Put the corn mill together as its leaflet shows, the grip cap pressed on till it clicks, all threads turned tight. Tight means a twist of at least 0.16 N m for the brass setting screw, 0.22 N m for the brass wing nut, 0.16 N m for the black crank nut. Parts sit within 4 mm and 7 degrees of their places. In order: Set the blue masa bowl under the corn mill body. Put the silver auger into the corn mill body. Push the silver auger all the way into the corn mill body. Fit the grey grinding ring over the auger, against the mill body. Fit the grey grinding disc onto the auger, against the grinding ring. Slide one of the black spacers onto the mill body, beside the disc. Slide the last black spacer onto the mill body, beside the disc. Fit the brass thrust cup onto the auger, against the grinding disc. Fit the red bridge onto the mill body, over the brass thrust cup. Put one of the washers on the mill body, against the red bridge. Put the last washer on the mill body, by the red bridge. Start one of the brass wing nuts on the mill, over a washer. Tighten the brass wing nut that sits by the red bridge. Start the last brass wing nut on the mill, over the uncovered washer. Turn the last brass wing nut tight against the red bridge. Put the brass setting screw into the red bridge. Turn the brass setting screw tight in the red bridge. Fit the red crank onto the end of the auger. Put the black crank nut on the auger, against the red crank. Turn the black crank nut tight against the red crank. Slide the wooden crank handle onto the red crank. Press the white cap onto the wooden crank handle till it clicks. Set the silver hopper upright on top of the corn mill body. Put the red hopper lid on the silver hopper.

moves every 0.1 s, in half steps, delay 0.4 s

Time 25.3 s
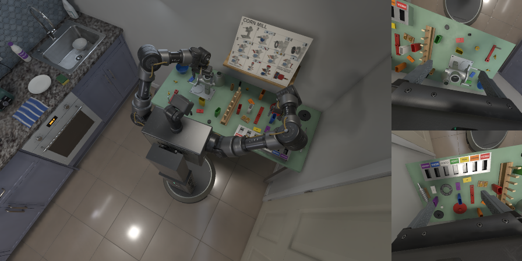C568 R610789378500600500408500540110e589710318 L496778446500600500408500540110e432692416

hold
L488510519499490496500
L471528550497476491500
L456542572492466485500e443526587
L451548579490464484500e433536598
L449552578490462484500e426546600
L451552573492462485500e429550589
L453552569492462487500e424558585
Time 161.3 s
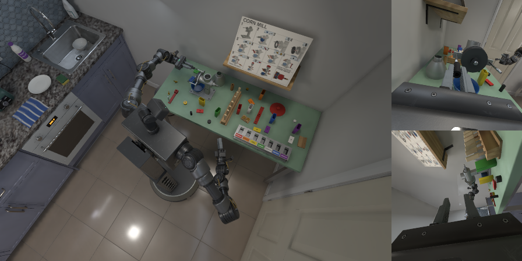C568 R522840366494475597486596524034e528821244 L475833518588501452452500412016e387806490

hold
L505500497
hold
L504500499
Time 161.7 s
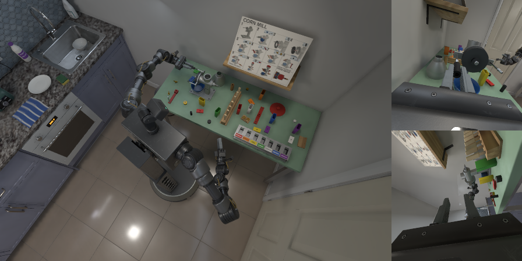C568 R522840366494475597486596524034e528821244 L475833518588501452452500412016e387807490

hold
hold
hold
L498498499
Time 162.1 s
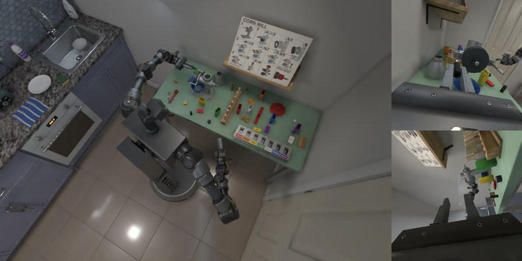C568 R522840366494475597486596524034e528821244 L476834518588501452452500412016e388807490

L496496499
hold
hold
hold
hold
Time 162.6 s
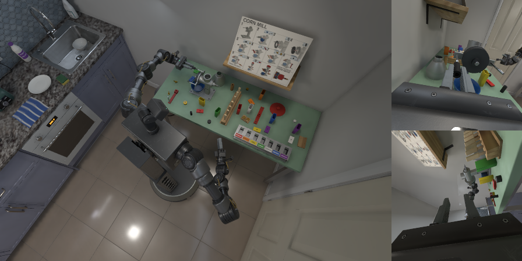C568 R522840366494475597486596524034e528821244 L476833518588501452452500412016e388807490

hold
L498500499
L497498501
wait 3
L503500497
L508502494
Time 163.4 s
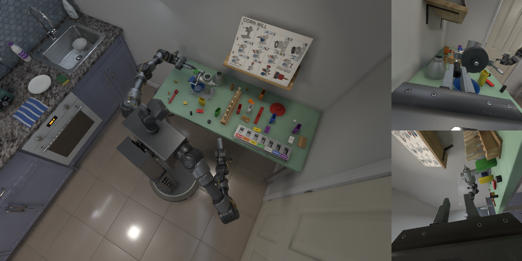C568 R522840366494475597486596524034e528821244 L476833518588501452452500412016e387807490

L511502493
L511500493
hold
L503500499
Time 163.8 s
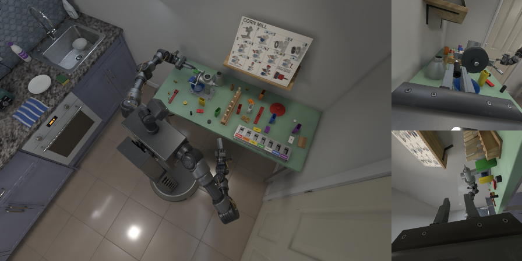C568 R522840366494475597486596524034e528821244 L476833518588501452452500412016e387807490

L500500500500502500500
hold
hold
hold
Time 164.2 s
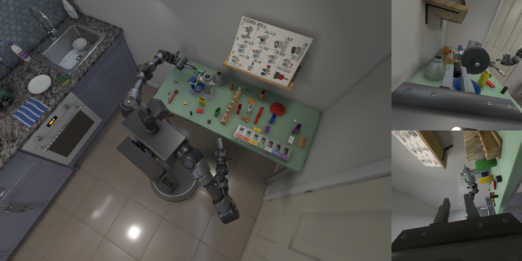C568 R522840366494475597486596524034e528821244 L478833517588501452452500412016e388808490

L518498491
L536498480
L547500473
L546500475
L546500475
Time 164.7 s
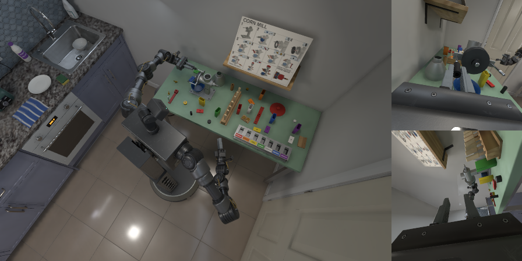C568 R522840366494475597486596524034e528821244 L478833517587501451451500413016e389807490

L543498476
L533498481
L521500488
L511500493
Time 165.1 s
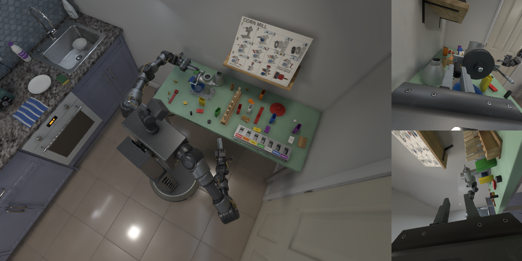C568 R522840366494475597486596524034e528821244 L486833512587501451451500413016e391810489

hold
hold
L506500496
hold
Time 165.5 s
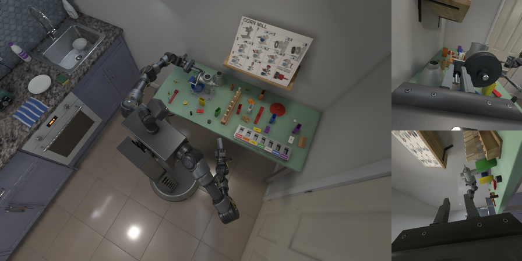C568 R522840366494475597486596524034e528821244 L493833508587501451451500413016e394812487

R501500498 L506500496500500500512
hold
hold
L500500500
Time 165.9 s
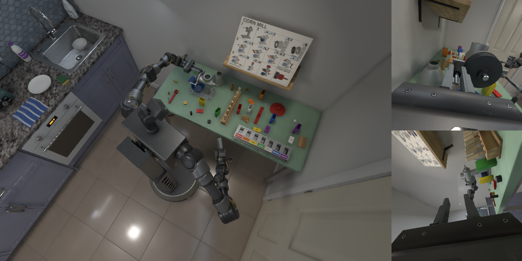C568 R522840366494475597486596524034e528821244 L493833508588501452452500412016e394812487

L482500509
L459500523
L436496536501502503500
L421492542502504507500
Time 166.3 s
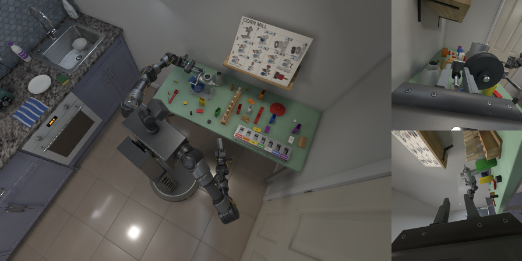C568 R522840366494475597486596524034e528821244 L494833508587501452452500413028e395812487

L424484539506508514500
L434478529512514523500
L449464515516516528500
L458454499517516533500
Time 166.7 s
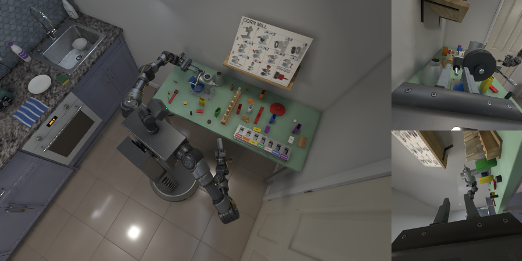C568 R522840366494475597486596524034e528821244 L485833513587502451451500413028e391810489

L468448481517514533500
L475448467519514533500
L482452450519512533500
L489460437519510533500e473436498
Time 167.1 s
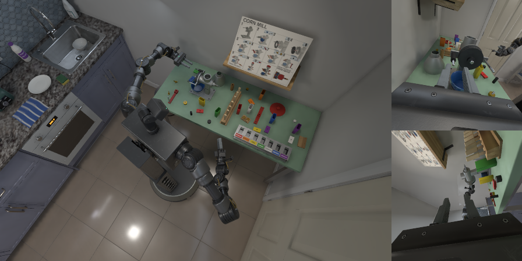C568 R522840366494475597486596524034e528821244 L472828518581520445444498417028e388795492

L492470426521508534500
L494478420523506533500
L496488415523504533504
L495496410523500533500
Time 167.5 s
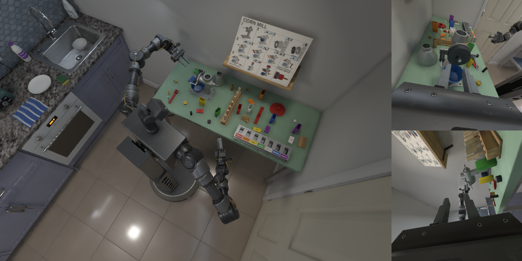C568 R522840366494475597486596524034e528821244 L467818511569544442438495422028e383777493

L499506407521498532507
L500514408522494530500
L501522406522492530500
L503528406522488530500e528472497
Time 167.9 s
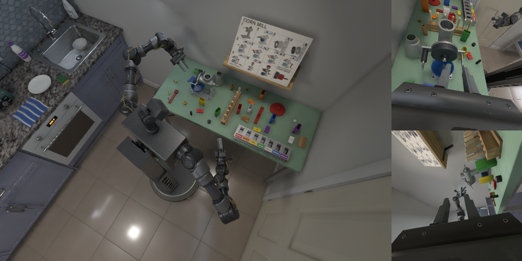C568 R522840366494475597486596524034e528821244 L466814494554567449437492423028e376770493

L503536406520486530500e549464493
L504544409519482527500e559468492
L505548413517478526500e573468488
L506552418517476525500e590466481
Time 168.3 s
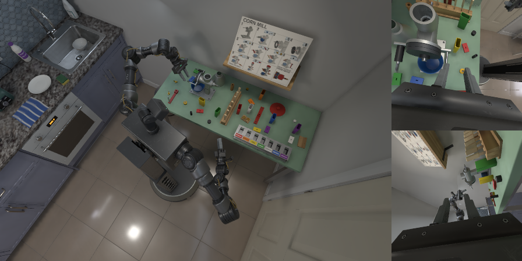C568 R522840366494475597486596524034e528821244 L466817476540584464443492418035e376767492

L507558420515474524500e603470474
L508562423513472523500e612472467
L509564432510468522500e613486461
L510566436510468522500e614504459
